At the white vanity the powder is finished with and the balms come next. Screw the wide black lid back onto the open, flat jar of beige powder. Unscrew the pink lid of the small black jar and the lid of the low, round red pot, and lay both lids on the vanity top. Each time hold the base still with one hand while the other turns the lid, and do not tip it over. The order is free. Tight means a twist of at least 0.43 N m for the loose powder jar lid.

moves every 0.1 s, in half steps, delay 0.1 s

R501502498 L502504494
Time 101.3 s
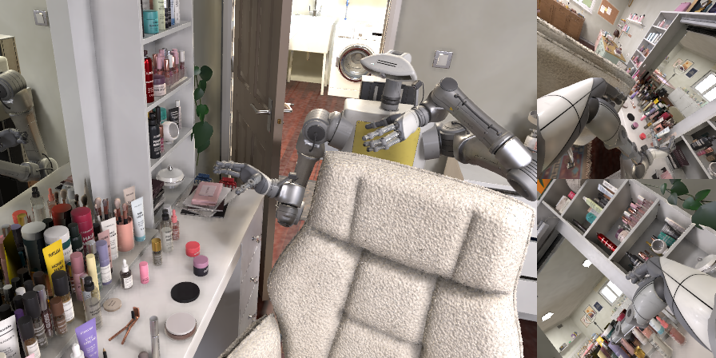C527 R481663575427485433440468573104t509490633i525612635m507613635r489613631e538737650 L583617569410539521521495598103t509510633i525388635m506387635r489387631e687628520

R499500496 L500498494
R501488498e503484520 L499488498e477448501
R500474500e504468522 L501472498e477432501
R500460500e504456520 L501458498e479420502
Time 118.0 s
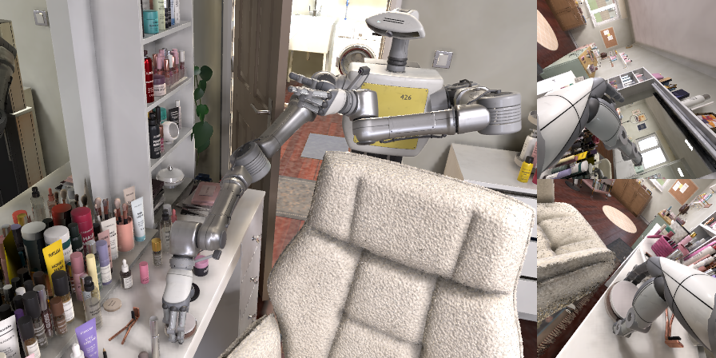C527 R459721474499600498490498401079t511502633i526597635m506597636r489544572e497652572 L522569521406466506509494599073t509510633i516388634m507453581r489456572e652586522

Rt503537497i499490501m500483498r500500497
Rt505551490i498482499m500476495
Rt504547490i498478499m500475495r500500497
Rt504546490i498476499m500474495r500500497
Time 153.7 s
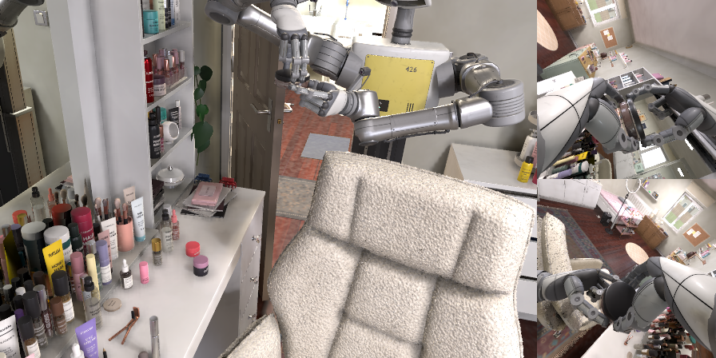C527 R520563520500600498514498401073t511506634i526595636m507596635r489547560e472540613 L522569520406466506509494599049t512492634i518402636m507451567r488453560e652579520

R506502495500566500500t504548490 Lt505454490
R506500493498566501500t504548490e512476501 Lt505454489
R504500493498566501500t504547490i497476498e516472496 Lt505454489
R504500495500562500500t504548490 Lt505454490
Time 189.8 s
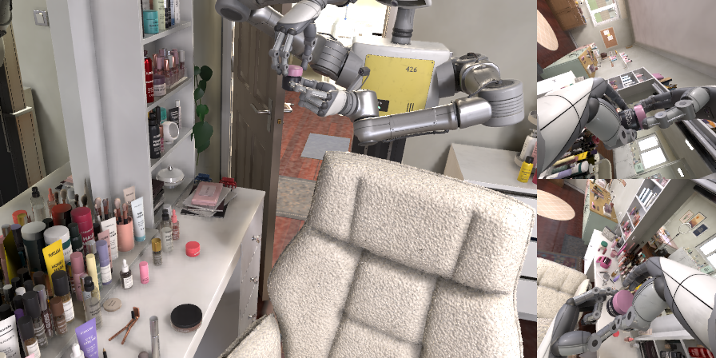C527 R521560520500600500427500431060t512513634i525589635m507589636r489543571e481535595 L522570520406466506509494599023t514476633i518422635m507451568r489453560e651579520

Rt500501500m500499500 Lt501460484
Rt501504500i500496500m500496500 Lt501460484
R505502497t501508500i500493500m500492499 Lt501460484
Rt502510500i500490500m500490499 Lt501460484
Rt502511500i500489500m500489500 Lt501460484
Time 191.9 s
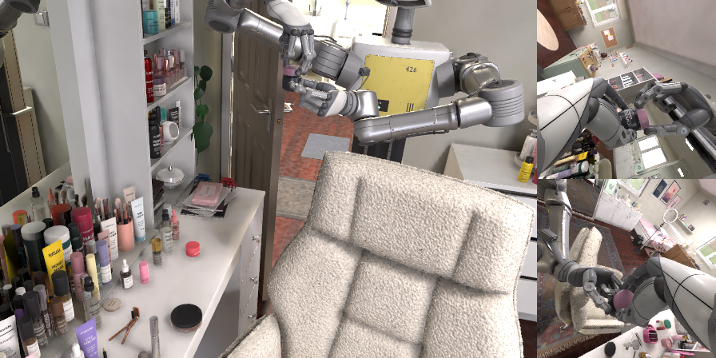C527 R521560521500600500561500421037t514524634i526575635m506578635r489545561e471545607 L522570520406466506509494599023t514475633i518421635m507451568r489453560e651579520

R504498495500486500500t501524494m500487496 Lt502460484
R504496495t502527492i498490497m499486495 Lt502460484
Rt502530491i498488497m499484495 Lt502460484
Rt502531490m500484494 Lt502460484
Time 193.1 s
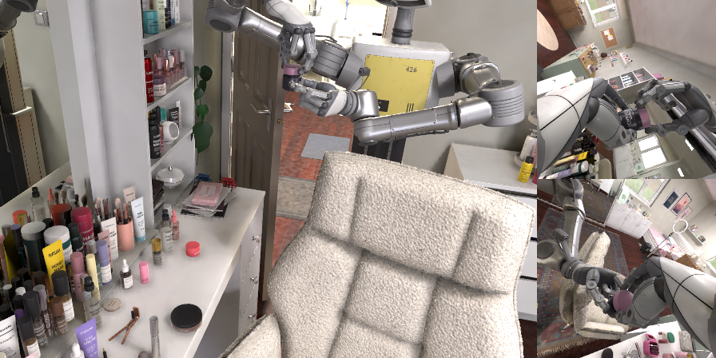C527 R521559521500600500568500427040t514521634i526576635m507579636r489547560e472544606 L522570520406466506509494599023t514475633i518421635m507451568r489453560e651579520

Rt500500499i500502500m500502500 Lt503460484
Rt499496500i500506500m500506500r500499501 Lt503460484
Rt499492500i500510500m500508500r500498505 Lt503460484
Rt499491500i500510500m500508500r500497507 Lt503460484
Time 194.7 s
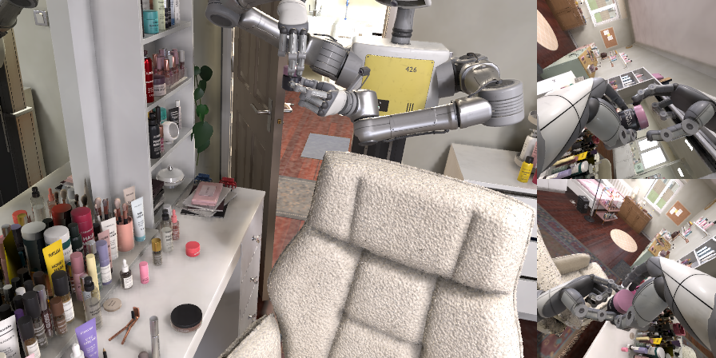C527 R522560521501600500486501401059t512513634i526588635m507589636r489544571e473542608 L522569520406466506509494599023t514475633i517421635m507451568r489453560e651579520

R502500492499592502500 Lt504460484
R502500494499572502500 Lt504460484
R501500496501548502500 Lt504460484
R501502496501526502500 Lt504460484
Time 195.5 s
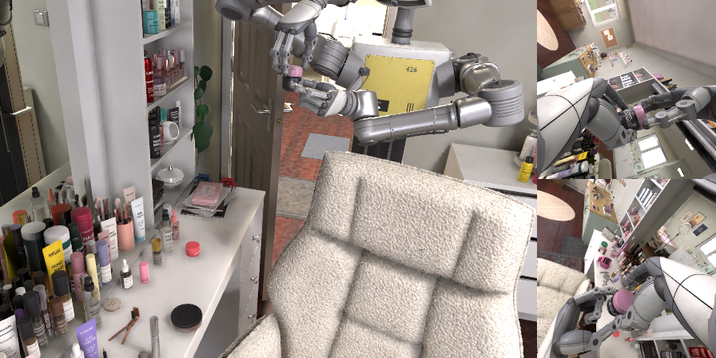C527 R521560520500600500427500431059t512513634i526588635m507589636r489544571e481535596 L522570520406466506509494599023t514475633i517421635m507451568r489453560e651579520

Rt501504500i500496500m500496500 Lt504460484
R504502495t501507500i500493500m500492500 Lt504460484
Rt502510500i500490500m500490500 Lt504460484
Rt502511500i500489500m500489500 Lt504460484
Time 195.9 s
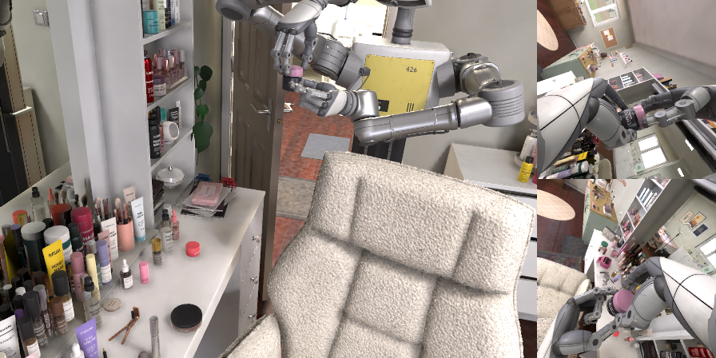C527 R522560520500600500427500431050t513518634i526584635m507583636r489544571e481535595 L522570520406466506509494599023t514475633i517421635m507451568r489453560e651579520

R504500495500496500500t501509500i500495500m500495500 Lt504460484
R504500495500490500500t500498500i500495500m500500499 Lt504460484
R503502497500480500500t500508498i499496499m500494497r500500499 Lt504460484
R503502497500466500500t502526493i498488497m499485495r500500497 Lt504460484
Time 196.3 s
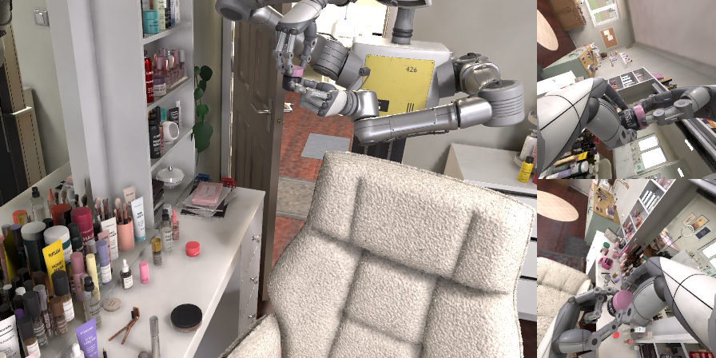C527 R522560520500600500431500428041t514521634i526577636m507579636r489544571e481535596 L522570520406466506509494599023t514475633i517421635m507451568r489453560e651579520

R501502496500450500500t504539487i498483495m499480493 Lt504460484
R501500498501436498500t504541484i498481494m499479492r500500497 Lt504460484
R502500499501424498500t504542484i498480494m499478492r500500497 Lt504460484
R503500497500420500500t504541484r500500497e468514572 Lt504460484
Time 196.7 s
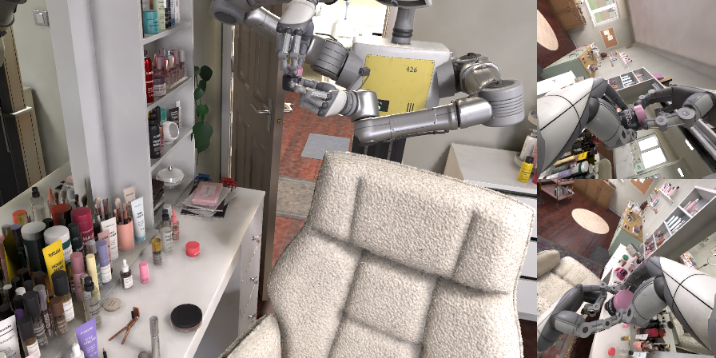C527 R522560520500600500462500407036t514525634i526575635m507578635r489544568e476538602 L522570520406466506509494599023t514475633i517421635m507451568r489453560e651579520

R501502496500418500500t504540484i497481494r500500497 Lt504460484
R501500496501418498500t503537486i498483495m500480493r500500497 Lt504460484
R501500496501418498500t503533489i498486496m500482494r500501497 Lt504460484i506546480
R501500496499422498500t502530491i499487497m500484495r500501497 Lt504460484
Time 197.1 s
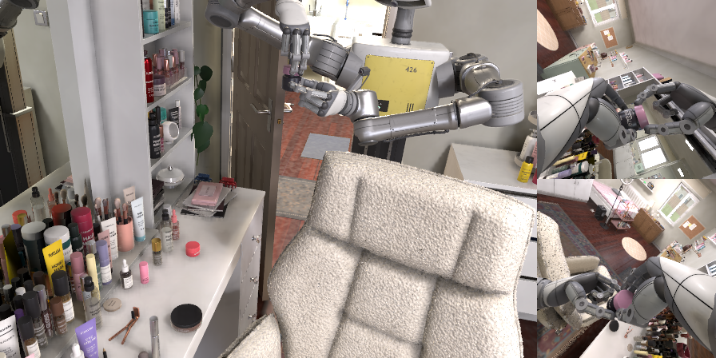C527 R522560520499600500520501402036t514524634i526575635m506578635r489544564e472542608 L522569520406466506509494599023t514475633i517421635m507451568r489453560e651579520

R502502494499430498500t502528491i498489497m500485495 Lt504460484
R502500494501442498500t501526492m500486495r500501498 Lt504460484
R502500494500458500500t501524493i498490498m500487496 Lt504460484
R502498494500472500500t501524494r500501499e496492520 Lt504461484
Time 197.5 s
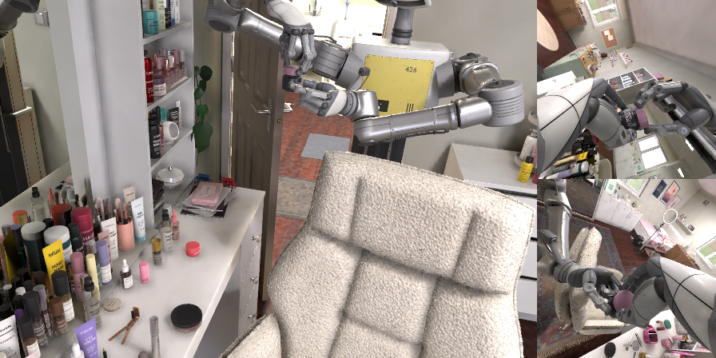C527 R521560520500600500561500421036t514524634i526574635m506578635r489545561e471545607 L522570520406466506508494599023t514475633i517421635m507451568r489453560e651579520

R504498495500484500500t501528492i499489497m500485495r499501499 Lt504461484
R504496495t502530491i498488497m500484495 Lt504461484
R502498494t502530491m500485495 Lt504460484
Rt502531491i498488497m499484495 Lt504460484
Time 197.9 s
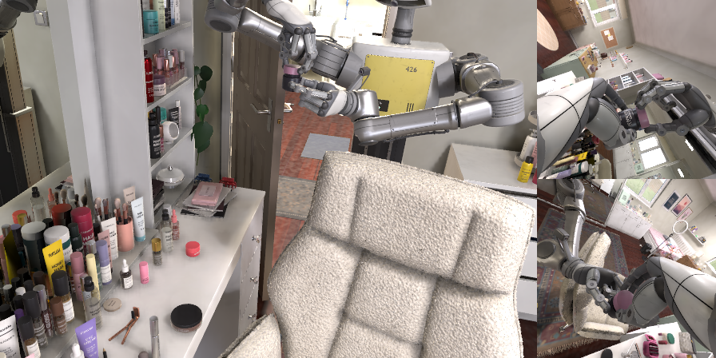C527 R521559521500600499569500427036t514523634i526574635m507577635r489546560e472545605 L522569520406466506508494599023t514475633i517421635m507451568r489453560e651579520

R502500494t502532490 Lt504461484
Rt502532490 Lt504461484
Rt501530491m500485495 Lt504461484
Rt500515497i499494499m500493498 Lt504460484
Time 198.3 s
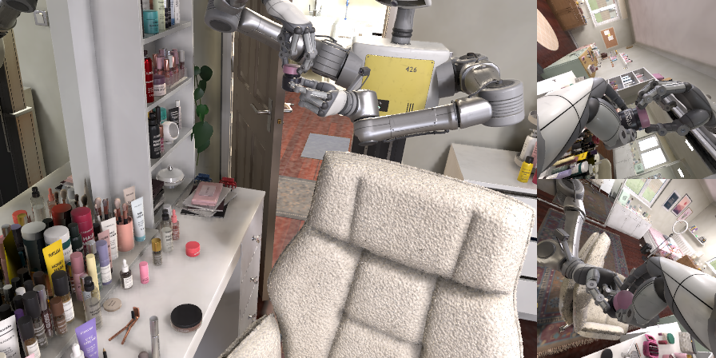C527 R521559521500600499569500427036t514523634i526574635m506577636r488546560e472545605 L522569520406466506508494599023t514475633i517421635m507451568r489453560e651579520

Rt500499500i499500500m500499500 Lt504460484
Ri500501500m500501500 Lt504460484
Lt504460484
Rt500501500i500501500m500501500 Lt504460484
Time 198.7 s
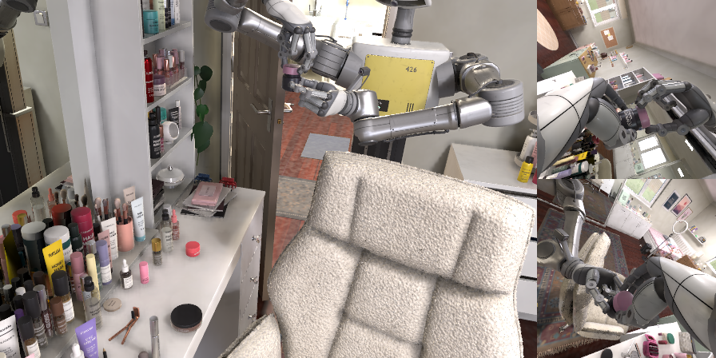C527 R521559521500600499569500427040t514520634i525575635m506578636r488546560e472545605 L522569520406466506509494599023t514475633i517421635m507451568r489453560e651579520

Rt500500499i500502500m500502500 Lt504460484
Rt499496500i500507500m500505500r500499501 Lt504460484
Rt499493500i500510500m500508499r500498505 Lt504460484
Rt499492500i500510500m500508499r501499506 Lt504460484
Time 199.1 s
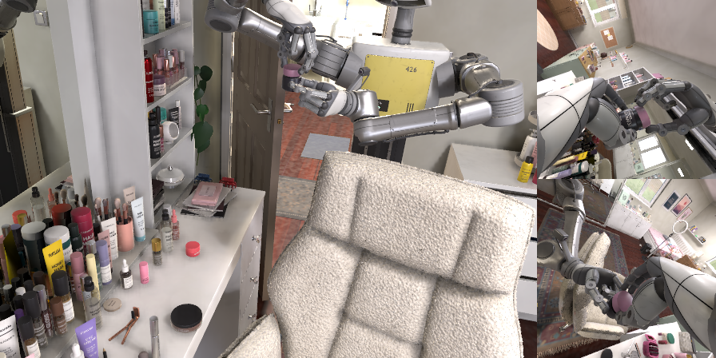C527 R521559520500600499569500427046t513519634i526580635m506582636r488546561e472545605 L522570520406466506509494599023t514475633i517421635m507451568r489453560e651579520

Rt499495500r501499506 Lt504460484
Rt500498500i500503500r501499506 Lt504460484
Rr500499505 Lt504460484
R502504494502508501500t500501500 Lt504460484
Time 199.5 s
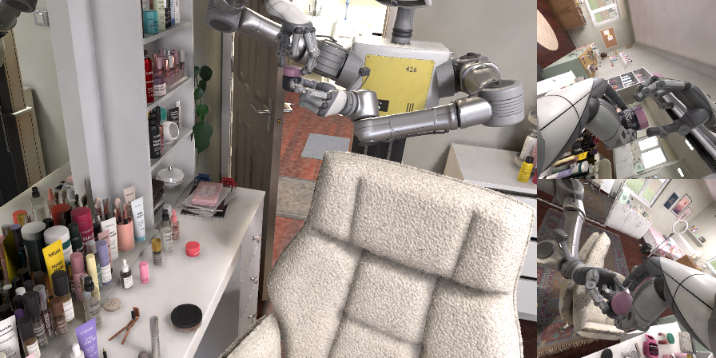C527 R521559520500600499569500427060t512512634i526588635m506589635r490544569e472545605 L522570520406466506509494599023t514475633i517421635m507451568r489453560e651579520

R504506495502518501500i500501500 Lt504460484
R504506495500538500500r500500501 Lt504460484
R504504495500562500500m501500500 Lt504460484
R503502497500584500500 Lt504460484
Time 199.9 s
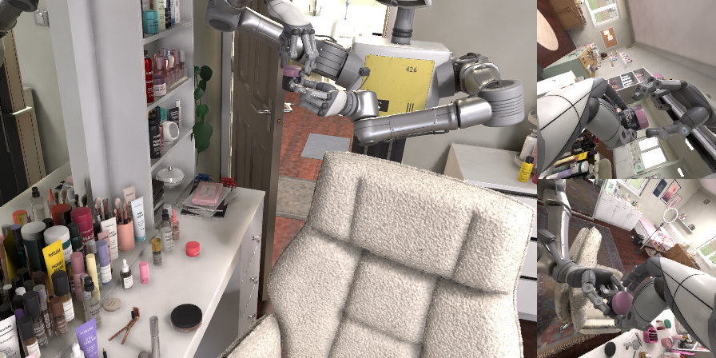C527 R521560520500600500553501415059t512513634i526588635m506589635r489544571e472544607 L522570520406466506509494599023t514475633i517421635m507451568r489453560e651579520

R504500495500598500500 Lt504460484
R504500493498606499500e509472513 Lt504460484
R505502491499610502500e519464493 Lt504460484
R503502490499604502500e527462481 Lt504460484
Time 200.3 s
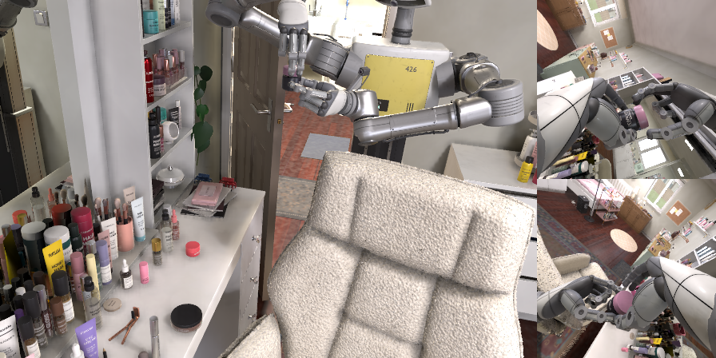C527 R522560520501600500486500401059t512513634i526589635m507589635r489544571e473541607 L522569520406466506509494599023t514475633i517421635m507451568r489453560e651579520

R502500492499594502500 Lt504460484
R502500494499572502500 Lt504460484
R501500496501548502500 Lt504460484
R501502496501526502500 Lt504460484
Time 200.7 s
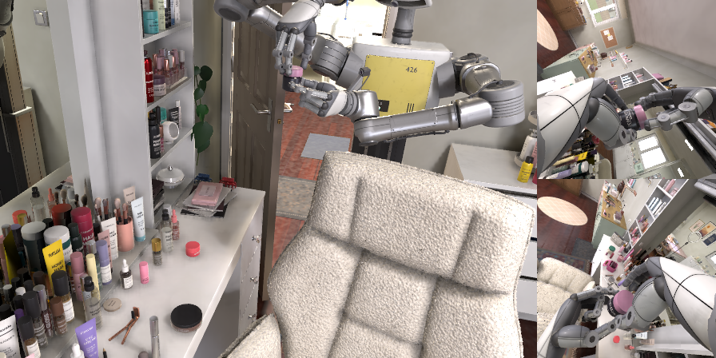C527 R522560519501600499433500426059t512513634i526589635m507589635r489544571e479535598 L522570520406466506509494599023t514475633i517421635m507451568r489453560e651579520

Lt504460484
R501502496502502501500 Lt504460484
Lt504460484
Lt504460484
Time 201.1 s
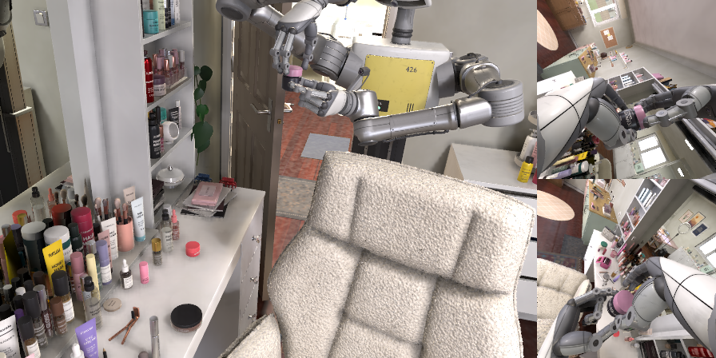C527 R521560520500600500427500432059t512513634i526589635m507589635r489544571e481534595 L522570520406466506509494599023t514475633i517421635m507451568r489453560e651579520

Rt501504500i500496500m500496500 Lt504460484
R503502497t501507500i500493500m500493500 Lt504460484
Rt502510500i500490500m500490500 Lt504460484
Rt502511500i500489500m500489500 Lt504460484
Rt500503500i500499500m500498500 Lt504460484
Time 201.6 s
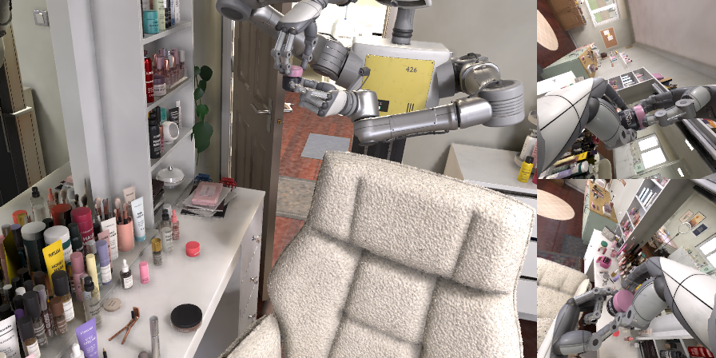C527 R521560520500600500427500432047t513519634i526582635m507582635r489544571e481534595 L522570520406466506509494599023t514475633i517421635m507451568r489453560e651579520

Rt501516497i499494499m499493498r500500498 Lt504460484
Rt503532490i498487497m499485494r500500497 Lt504460484
Rt504540485i498481495m499480492r500500497 Lt504460484
Rt503538485m499479492r500500497 Lt504460484
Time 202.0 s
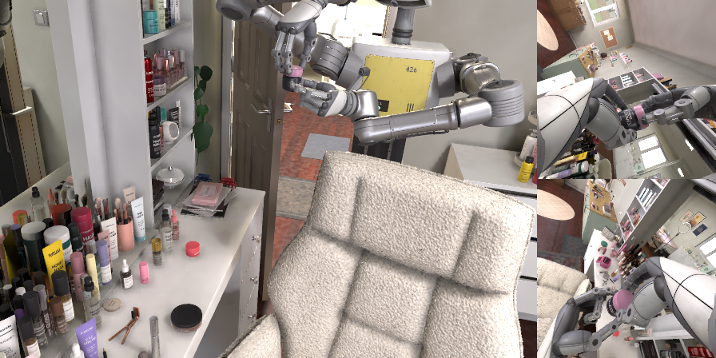C527 R521560520500600500427500432038t514525633i525578635m507580635r489544570e481534595 L522570520406466506509494599023t514475633i517421635m507451568r489453560e651579520

Rt504540484i498478494m499475491r500500497 Lt504460484
R503502497500496500500t503536487i498480495m500477492r500500497 Lt504460484
R503502497500490500500t502529491i498484496m500481494r500500497 Lt504460484
R501500496500478500500t502527492i498487497m500483495r500501497 Lt504460484
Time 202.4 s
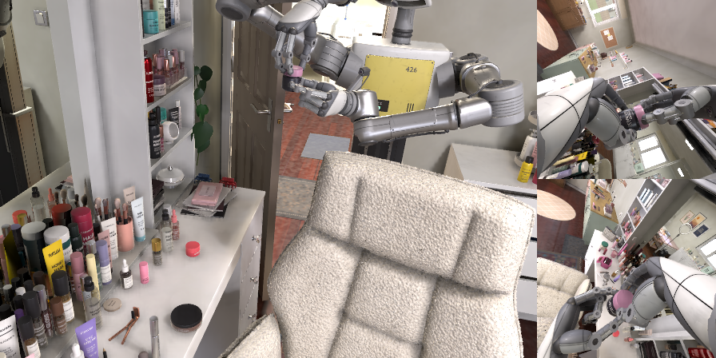C527 R522560520500600500428500430036t514525634i526576635m507579635r489544566e481534596 L522570520406466506509494599023t514475633i517421635m507451568r489453560e651579520

R501500496500464500500t501525493i498489498m499484496r500501497 Lt504460484
R503502497500450500500t501525493m500485496r500501497 Lt504460484
R501502496501436498500t501527492i499488497m500484495 Lt504460484
R503502497501426498500t502529491i498487496m500483494r500501498e464514573 Lt504460484
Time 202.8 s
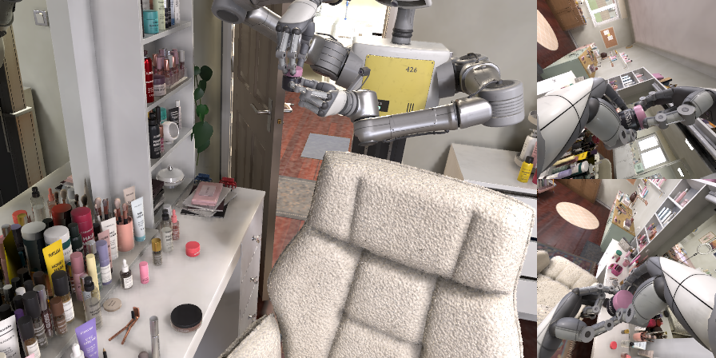C527 R522560520499600500451500413037t514525634i526576635m507579636r489545562e478537600 L522570520406466506509494599023t514475633i517421635m507451568r489453560e651579520

R502502499501420498500t502529491 Lt504460484
R502500499500418500500t502530491r500502499 Lt504460484
R501500496500418500500t502531490i498486497m499482494 Lt504460484
R501502496501418498500t502533489i499485496m499481493 Lt504460484
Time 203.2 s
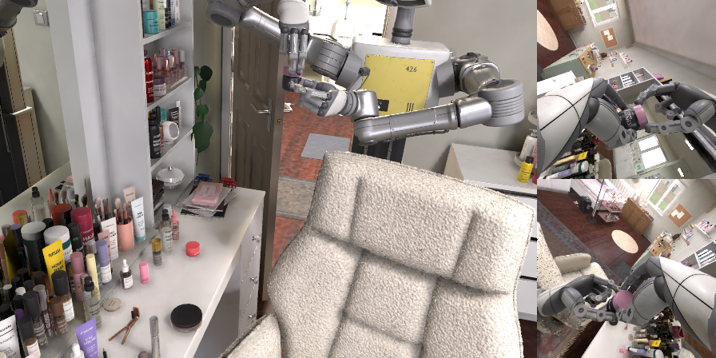C527 R522560520499600500505500400037t514525634i525576635m507579636r489546560e473541608 L522570520406466506509494599023t514475633i517421635m507451568r489453560e651579520

R502502494501422498500t502533488 Lt504460484
R502500494499430498500t502533489 Lt504460484
R501500496501442498500t502533489e495500517 Lt504460484
R501498496501458498500t502533489 Lt504460484
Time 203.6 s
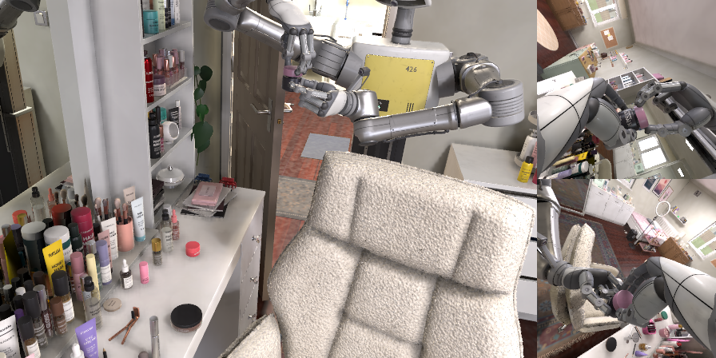C527 R521560520500600500555500416036t514525634i526575635m507579635r489547560e471544608 L522570520406466506508494599023t514475633i517421635m507451568r489453560e651579520

R504498495501474498500t502532490i498487497m500482494 Lt504460484
R504498495500486500500t501531490m500483494 Lt504460484
R504498495t501531490 Lt504461484
R502498494t501530491i498488497m499484494 Lt504460484
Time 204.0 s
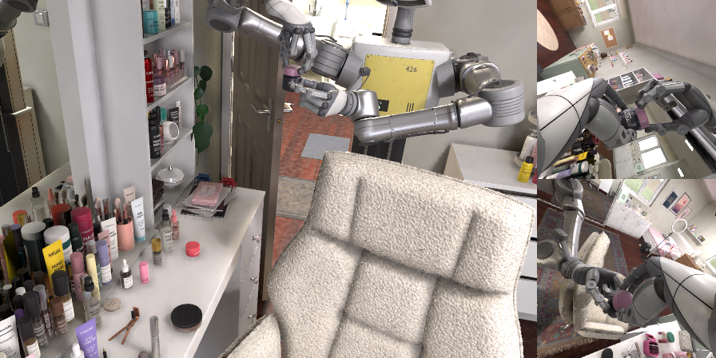C527 R521559521500600499568500427036t514524634i526575635m508579635r489547560e472545606 L522569520406466506509494599023t514475633i517421635m507451568r489453560e651579520

Rt501529491 Lt504460484
Rt501529491 Lt504460484
Rt501528491i498489497 Lt504461484
R504500495t501527492m499485495 Lt504461484
Rt500513497i499495499m500493498 Lt504460484
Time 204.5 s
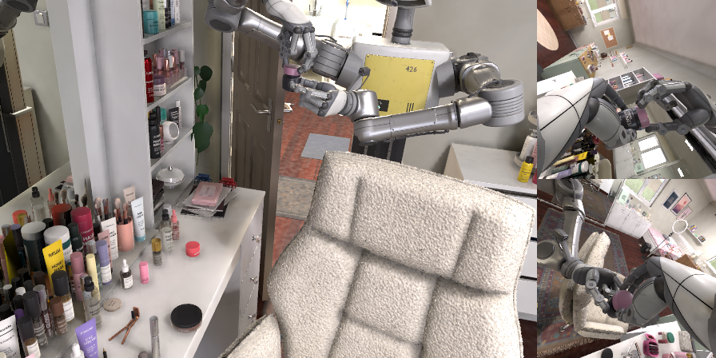C527 R521559521500600500568500427037t514524634i526575635m507578635r489547560e472544605 L522569520406466506509494599023t514475633i517421635m507451568r489453560e651579520

Rt500501500i501500500m501500500 Lt504460484
Rt500499500i500501500m500501500 Lt503460484
Ri500501500m500501500 Lt503460484
Ri500501500m500501500 Lt503460484
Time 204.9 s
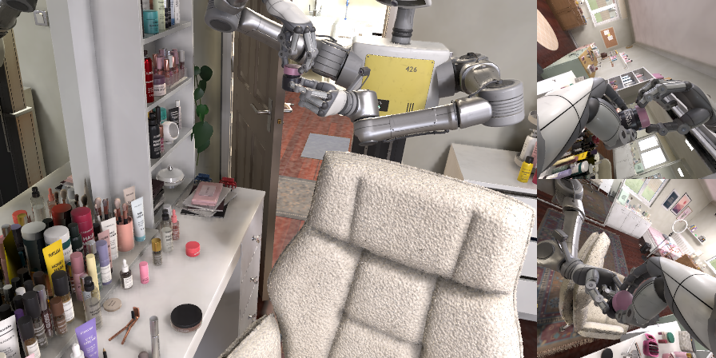C527 R521559521500600500568500427040t514521634i527576635m508580636r489547560e472544605 L522570520406466506509494599023t514475633i517421635m507451568r489453560e651579520

Rt500500499i500502500m500502500 Lt503460484
Rt499496500i500505500m500505500r500499501 Lt503460484
Rt499491500i499509501m499508500r500498505 Lt503460484
Rt498490500i499510500m499508499r500497507 Lt503460484
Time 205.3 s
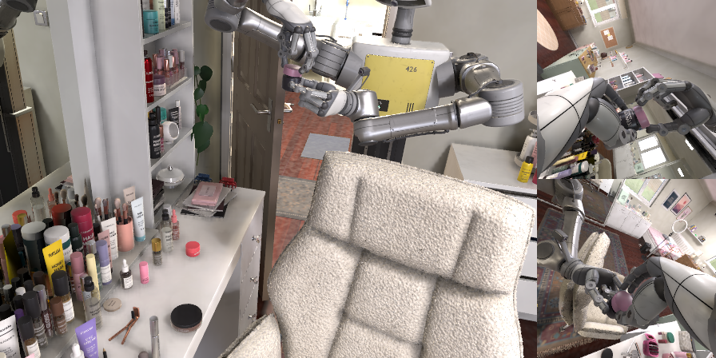C527 R521559521500600500568500427046t513519634i527580635m508583636r489546561e472544605 L522570520406466506509494599023t514475633i517421635m507451568r489453560e651579520

Rt499494500m500504500r500497507 Lt503460484
Rt500499500i500503500m500501500r500499506 Lt503460484
Rr500500504 Lt503460484
R501504496500506500500 Lt503460484
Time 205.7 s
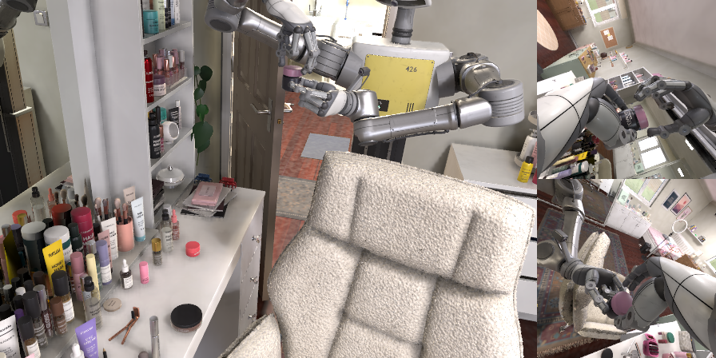C527 R521559520500600500568500427060t512512634i526588635m507589635r489543569e472544605 L522570520406466506509494599023t514475633i517421635m507451568r489453560e651579520

R501506496500516500500 Lt503460484
R504506495500538500500r500500501 Lt503460484
R504504495500562500500 Lt503460484
R504502495500584500500 Lt503460484
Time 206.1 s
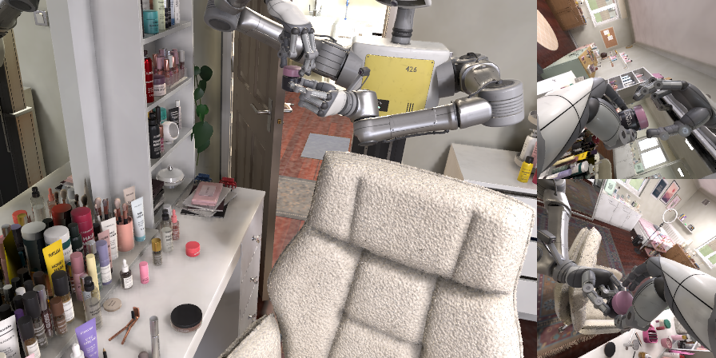C527 R521560520500600500553500415059t512513634i526588636m507589636r489544571e471544607 L522570520406466506509494599023t514475633i517421635m507451568r489453560e651579520

R504500495500598500500e502474534 Lt503460484
R504500493500606500500 Lt503460484
R505502491500610500500 Lt503460484
R503502490499604502500 Lt503460484
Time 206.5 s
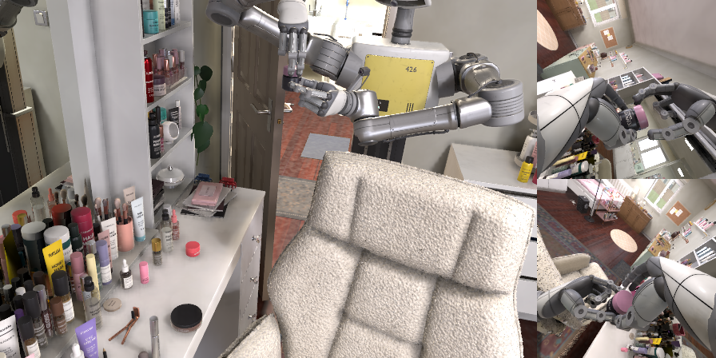C527 R522559520501600500486500401059t512513634i526588636m507589636r489544571e473540608 L522569520406466506509494599023t514475633i517421635m507451568r489453560e651579520

R502502492499594502500 Lt503460484
R502500494499572502500e526466483 Lt503460484
R501500496501548502500 Lt503460484
R501500496501526502500 Lt503460484
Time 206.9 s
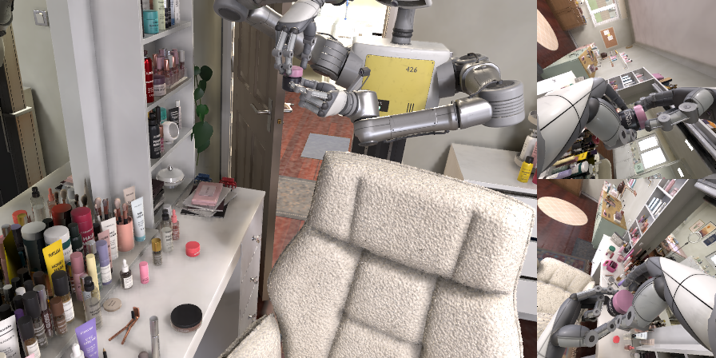C527 R522560519501600499433500426059t512513634i526588636m507589636r489544571e479535598 L522570520406466506509494599023t514475633i517421635m507451568r489453560e651579520

Lt503460484
R502504494502502501500 Lt503460484
Lt503460484
Lt503460484
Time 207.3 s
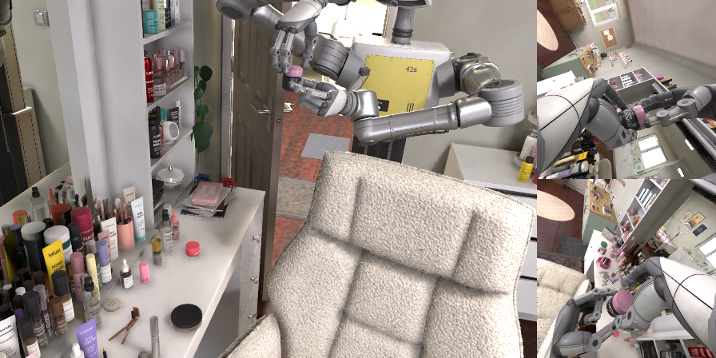C527 R521559520500600500427500432059t512513634i526588636m507589636r489544571e481534596 L522570520406466506509494599023t514475633i517421635m507451568r489453560e651579520

Lt503460484
R503502497t500502500i500498500m500498500 Lt503460484
R502504499t501506500i500494500m500494500 Lt503460484
R502506499t501509500i500491500m500491500 Lt503460484
R503506497t502511500i500489500m500489500 Lt503460484
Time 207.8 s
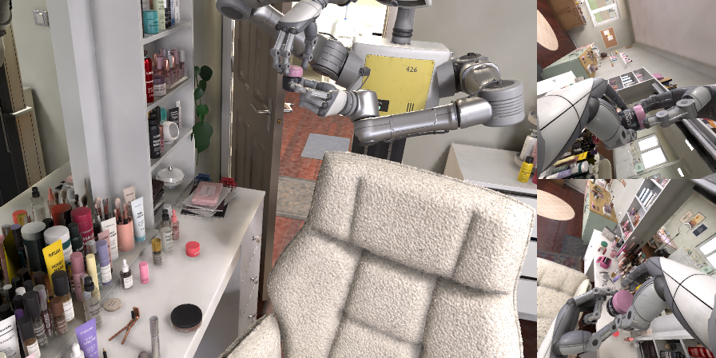C527 R521560520500600500427500431056t513515634i526586636m507587636r489544571e481534596 L522570520406466506509494599023t514475633i517421635m507451568r489453560e651579520

Rt502510501i500494500m500495500 Lt503460484
R504500495t500503501i500494500m500500499 Lt503460484
R504498495t500507499i499495499m500494498r500500499 Lt503460484
R504494495t502524493i498486497m499485496r500500497 Lt503460484
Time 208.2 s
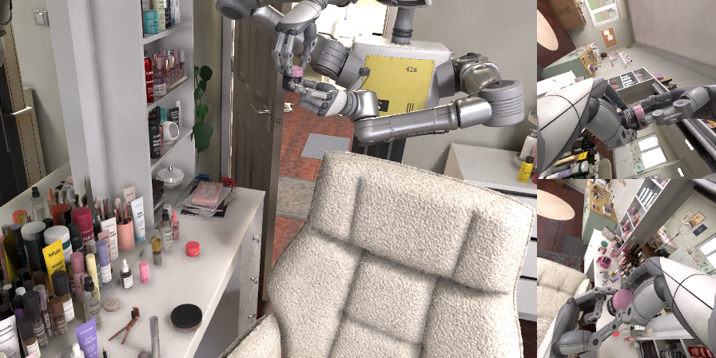C527 R521560520500600500427500431040t514523635i526578636m507580636r489544571e481534596 L522570520406466506509494599023t514475633i517421635m507451568r489453560e651579520

R503494497t504539485i497479494m499478493 Lt503460484
R503496497t504540485r500500497 Lt503460484
Rt504540485i497478494m500477492r500500497 Lt503460484
Rt504537486r500500497 Lt503460484
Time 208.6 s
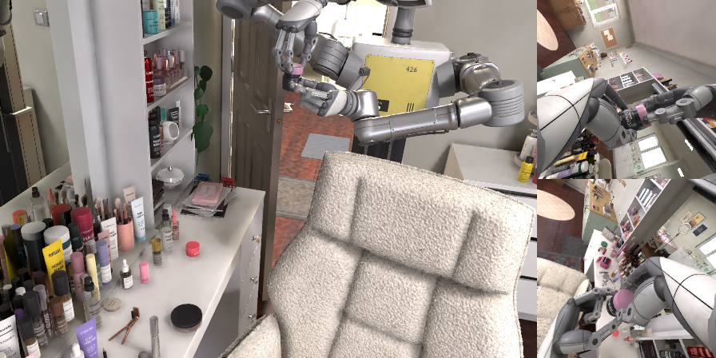C527 R522559520500600500427500431036t514525634i526576636m506579635r489544568e482534596 L522569520406466506509494599023t514475633i517421635m507451568r489453560e651579520

Rt503535487i498480494m500479493r500500497 Lt503460484
R502498494t502529491i498484496m499483495r500501497 Lt503460484
R501480496t502525493i498487497m499485496r500501497 Lt503460484
R495466496500498500500t501522494i498489497m500487496r500501497 Lt503460484
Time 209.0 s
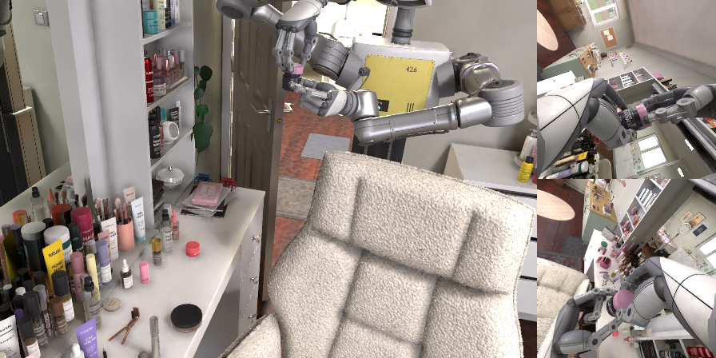C527 R522559520500600500427500431036t514524634i527575636m507578636r489544565e482534596 L522570520406466506509494599023t514475633i517421635m507451568r489453560e651579520

R469468499500490500500t501520495i498490497m500488496r500501497 Lt503460484
R437482500500480500500t501518496i499490498m500489497 Lt503460484
R408504502500472500500t501519496r500501499 Lt503460484
R393524504500466500500t502526493i498488497m500486496 Lt503460484
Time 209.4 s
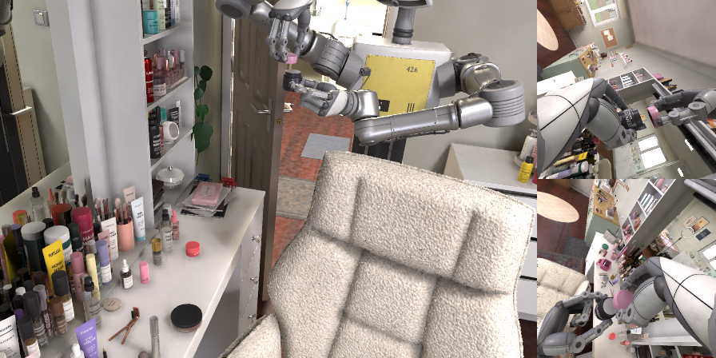C527 R515553520500600500432500427037t514523634i526575635m507578636r489545561e479534600 L522569520406466506509494599023t514475633i517421635m507451568r489453560e651579520

R389532502500464500500t502528492i498487497m500485496e449536610 Lt503460484
R393536502498464499500t502528492e457532608 Lt503460484
R402548500498464499500t502527492e465532604 Lt503460484
R408562500500464500500t502526493i498488497m500486495 Lt503460484
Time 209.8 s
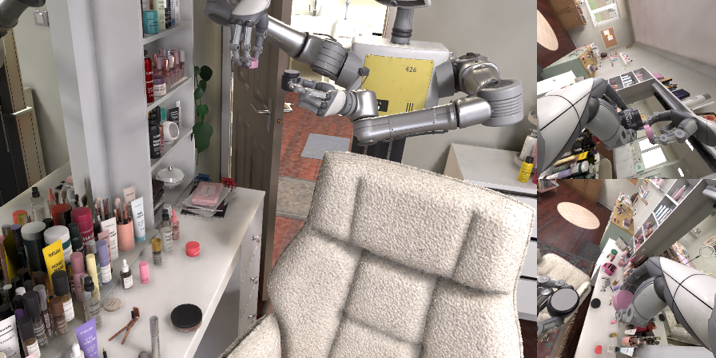C527 R492558522500600500452500412037t514523634i526575636m507578636r489546561e470542615 L522570520406466506509494599023t514475633i517421635m507451568r489453560e651579520

R420578497500464500500t501525493 Lt503460484
R433592493500464500500t501524494i498489497 Lt503460484
R451606490500466500500t501523494m499487496 Lt503460484
R468612488500468500500t501523494 Lt503460484
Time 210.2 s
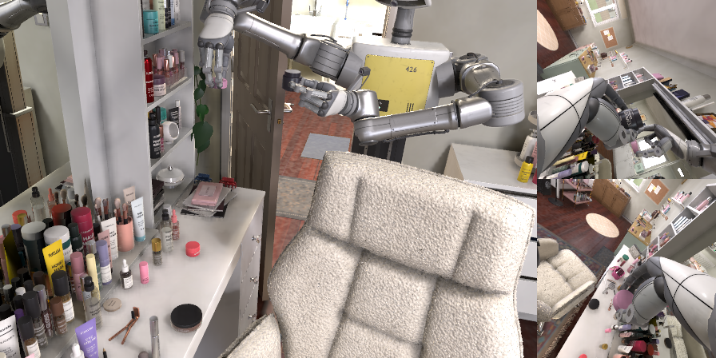C527 R475573523500600500477500403037t514523634i527575636m507578636r489546561e466548626 L522570520406466506509494599023t514475633i517421635m507451568r489453560e651579520

R483614487498470499500t501523494 Lt503460484
R492616485498472499500t502524494 Lt503460484
R494616486500474500500t502526493 Lt503460484
R496618484500474500500t502526493i498489497 Lt503460484
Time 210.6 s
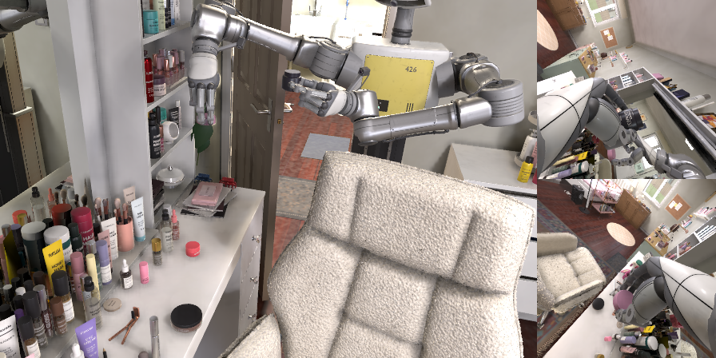C527 R470596521500600500499500400037t514523634i526574636m507578636r489546561e464553628 L522570520406466506509494599023t514475633i517421635m507451568r489453560e651579520

R496618484500474500500t502526493 Lt503460484
R496618486500474500500t502525493e497510512 Lt503460484
R496618486500474500500t502526493m500486495 Lt503460484
R496616486498474499500t502526493i498488497 Lt503460484
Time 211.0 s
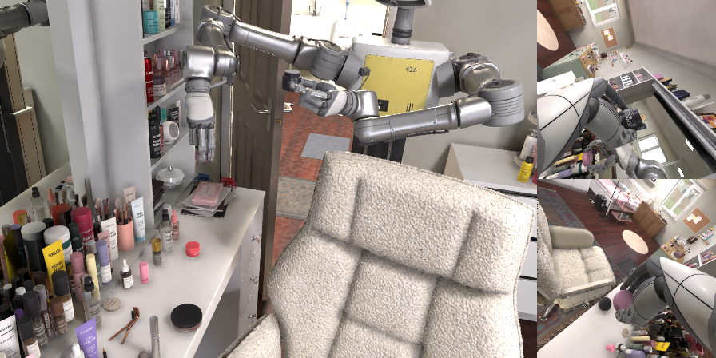C527 R469620518500600500518500402037t514523634i526575636m507578636r489546561e463558624 L522570520406466506509494599023t514475633i517421635m507451568r489453560e651579520

R494618486500474500500t502527493 Lt503460484
R494616486500474500500t502526493 Lt503460484
R494616486500474500500t502526493 Lt503460484
R494616486499474502500t502526493 Lt503460484
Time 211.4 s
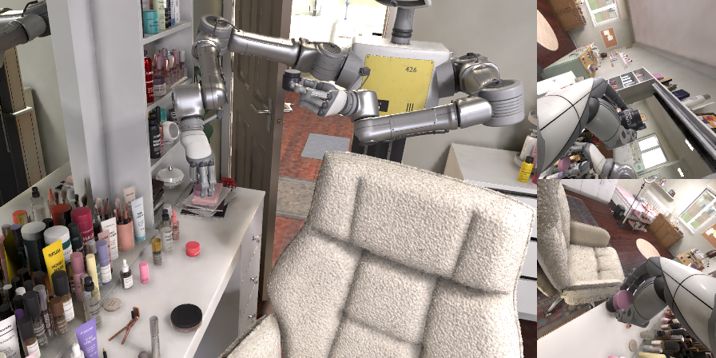C527 R468644516501600500536500407037t514523634i526575636m507577636r489546561e463566615 L522569520406466506509494599023t514475633i517421635m507451568r489453560e651579520

R494618486499474502500t502526493e499546481 Lt503460484
R494618486499474502500t502526493e502552480 Lt503460484
R494618486499476502500t502526493e502562480 Lt503460484
R493618488500478500500t502526493e506570485 Lt503460484
